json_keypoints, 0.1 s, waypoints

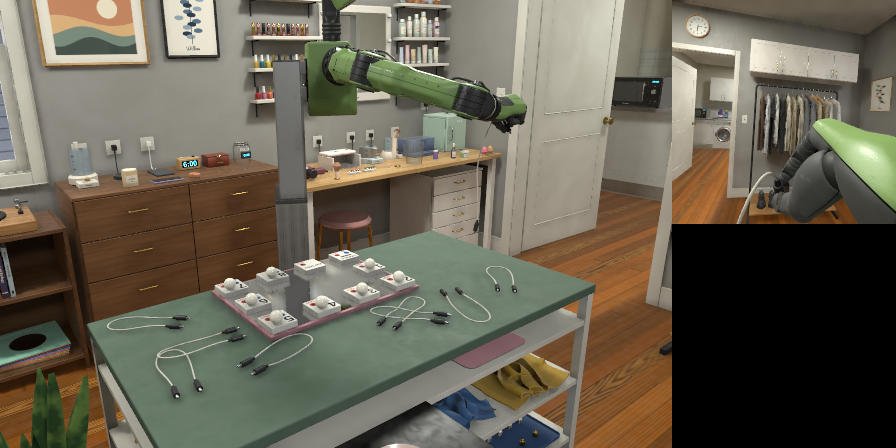R 452 -560 1243, 35 63 -69, 87 6 49, 1, tips 12 35 124, 16 58 125, 6 44 66, -10 42 58. Base. Camera -134 -1916 1415, 9 95 -29, 99 -10 -2
{"arm": {"points": [410.1, -635.9, 1325.9, 443.1, -560.9, 1237.5, 461.3, -559.7, 1247.8], "thumb": [12.5, 35.3, 123.7], "index": [16.1, 58.1, 125.1], "middle": [6.0, 44.5, 65.6], "ring": [-10.1, 42.0, 58.1]}, "base": [0.0, 0.0, 0.000]}

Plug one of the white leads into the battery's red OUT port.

{"arm": {"points": [410.3, -635.2, 1325.1, 443.7, -560.6, 1236.7, 461.0, -559.4, 1246.6], "thumb": [13.9, 40.0, 122.6], "index": [16.5, 54.2, 123.8], "middle": [6.9, 44.6, 64.4], "ring": [-10.2, 42.0, 57.6]}}
